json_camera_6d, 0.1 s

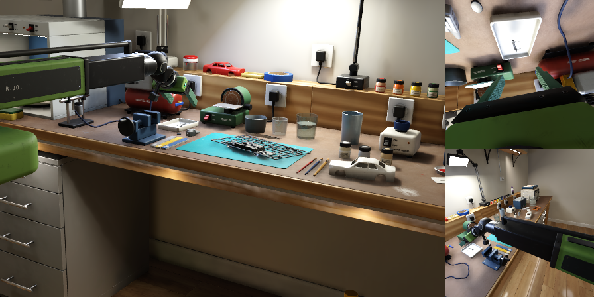R -143 -168 1959, 26 38 89, -94 -13 33, 80. Camera 470, 3 -96 -27
{"arm": {"position": [-0.143, -0.168, 1.959], "rotation": [-0.238, 0.916, -0.324, -0.935, -0.127, 0.330], "gripper": 0.080}}

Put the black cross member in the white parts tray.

{"arm": {"position": [-0.143, -0.180, 1.955], "rotation": [-0.220, 0.938, -0.270, -0.935, -0.124, 0.331], "gripper": 0.080}}
